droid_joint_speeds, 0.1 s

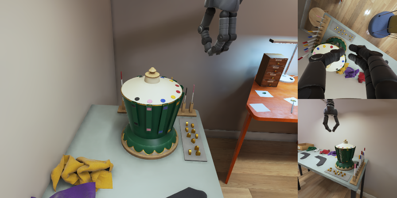R joints 133 11 -126 90 -63 42 -2, 802 5 433, 0 0 -100, -98 20 0, 9, tips 0 -18 175, 15 13 177, -15 13 177. Torso joints 718. Base. Camera 429 559 619, 67 -53 -52, -61 -79 3

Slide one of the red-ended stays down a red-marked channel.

[0.00, 0.00, 0.01, 0.02, 0.00, -0.01, 0.02, 0.93, 0.000, -0.084, 0.038, 0.000, 0.075, 0.021, 0.000, 0.075, 0.021, 0.000, 0.000, 0.000, 0.00]
